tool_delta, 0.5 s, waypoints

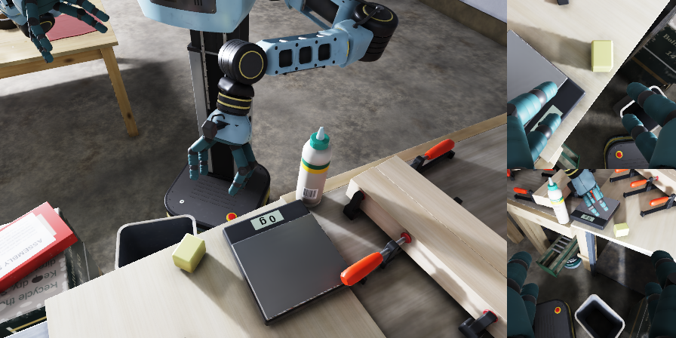R -348 334 657, 70 56 -45, -57 5 -82, 112, tips 19 -66 131, 19 66 131, -19 66 131, -19 -66 131. L -58 504 435, -20 88 -43, -90 0 43, 66, tips 19 42 131, 19 -41 131, -19 -41 131, -19 41 131. Camera 1511, 1 74 67, 100 -2 0

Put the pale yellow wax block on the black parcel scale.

R500500500500500500500 L519522592500501500501t500500500i500500500m500500500r500500500
